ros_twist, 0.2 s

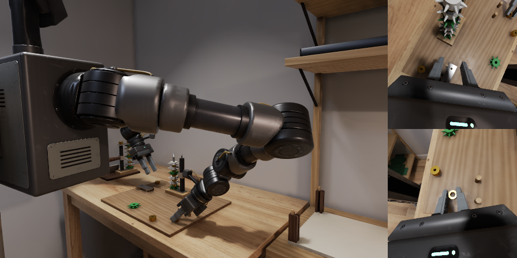R 393 -177 28, -6 71 -71, 100 9 0, 19. L 570 95 111, 5 -52 -85, -100 -9 0, 41. Base. Camera -258 -667 418, 84 53 -11, 53 -84 -2

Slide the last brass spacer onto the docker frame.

right_twist: {linear: {x: 0.000, y: 0.000, z: 0.000}, angular: {x: 0.00, y: 0.00, z: 0.00}}
right_gripper: {position: 0.011}
left_twist: {linear: {x: -0.013, y: 0.091, z: -0.096}, angular: {x: 0.24, y: -0.03, z: -0.60}}
left_gripper: {position: 0.041}
cmd_vel: {linear: {x: 0.000, y: 0.000}, angular: {z: 0.00}}
